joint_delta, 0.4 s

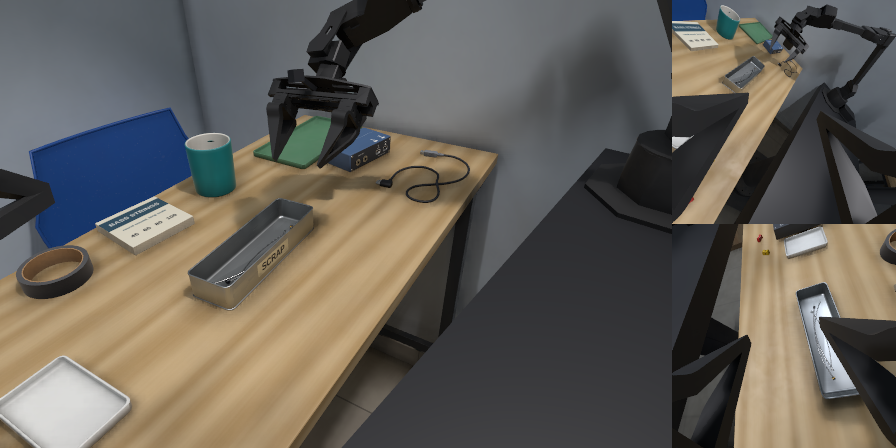R joints 26 31 85 55 66 79, 444 -109 159, -21 73 -65, 97 23 -5, 66. L joints 12 -25 141 81 56 99, 303 246 293, 26 -90 -36, -82 -40 41, 66. Camera 44 279 415, 55 -63 -55, -76 -65 -1

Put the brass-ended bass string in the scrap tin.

R499495507503502499500
